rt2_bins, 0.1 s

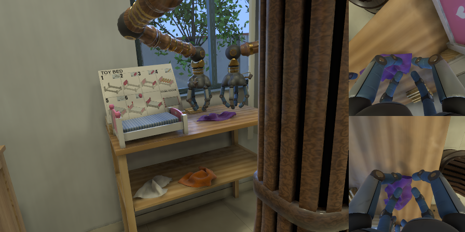R 632 -254 834, -1 0 -100, -68 73 0, 46, tips 0 -33 179, 33 0 179, 0 33 179, -32 0 179. L 683 -68 842, 0 0 -100, -15 99 0, 42, tips 0 31 179, 30 0 179, 0 -31 179, -30 0 179. Base. Camera -446 514 1144, 90 -34 -26, -37 -92 -8

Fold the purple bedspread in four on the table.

0 129 132 125 128 127 129 195 128 128 128 128 128 128 128 128 128 128 128 128 128 128 123 128 128 128 201 128 128 128 128 128 128 128 128 128 128 128 128 128 128 128
